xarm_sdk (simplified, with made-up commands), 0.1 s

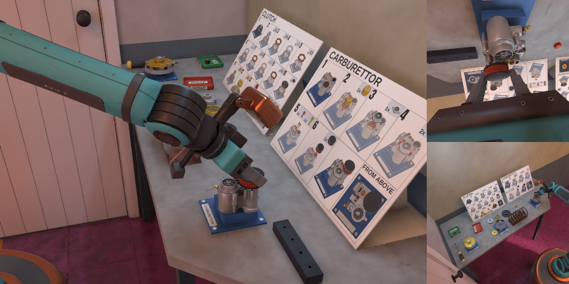R 745 -180 117, 66 18 -73, -26 97 0, 50. Camera 527 -830 581, 18 85 -50, 98 -21 0
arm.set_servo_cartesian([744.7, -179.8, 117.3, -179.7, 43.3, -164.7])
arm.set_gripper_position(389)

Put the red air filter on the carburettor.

arm.set_servo_cartesian([744.5, -180.0, 112.1, -179.7, 43.3, -164.7])
arm.set_gripper_position(304)
